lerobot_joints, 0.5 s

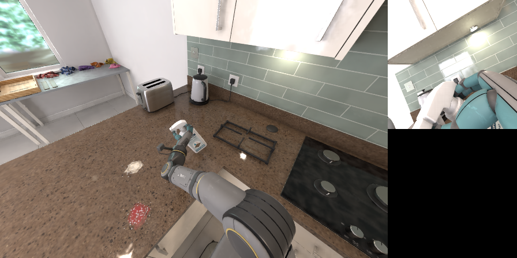R joints -73 35 12 95 -125 69 -154, 287 569 206, 41 90 -13, 88 -36 32, 46, tips 15 7 105, 17 62 105, 4 68 106. Torso joints 551. Base. Head 43 43. Camera 0 217 619, 54 50 -68, 68 -73 0
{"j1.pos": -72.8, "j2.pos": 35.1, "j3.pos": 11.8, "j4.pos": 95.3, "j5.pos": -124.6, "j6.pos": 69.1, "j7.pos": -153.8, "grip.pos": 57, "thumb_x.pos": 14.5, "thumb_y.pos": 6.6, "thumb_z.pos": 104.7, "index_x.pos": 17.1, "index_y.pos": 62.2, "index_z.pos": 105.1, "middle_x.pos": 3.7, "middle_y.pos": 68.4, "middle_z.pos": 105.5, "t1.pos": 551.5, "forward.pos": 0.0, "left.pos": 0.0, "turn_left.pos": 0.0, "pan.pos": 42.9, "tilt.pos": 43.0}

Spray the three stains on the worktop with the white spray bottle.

{"j1.pos": -78.8, "j2.pos": 49.0, "j3.pos": 7.2, "j4.pos": 78.0, "j5.pos": -134.5, "j6.pos": 70.1, "j7.pos": -163.1, "grip.pos": 39, "thumb_x.pos": 11.3, "thumb_y.pos": 20.7, "thumb_z.pos": 103.7, "index_x.pos": 18.3, "index_y.pos": 57.2, "index_z.pos": 104.4, "middle_x.pos": 3.5, "middle_y.pos": 61.9, "middle_z.pos": 104.5, "t1.pos": 551.7, "forward.pos": 0.0, "left.pos": 0.0, "turn_left.pos": 0.0, "pan.pos": 42.8, "tilt.pos": 43.0}
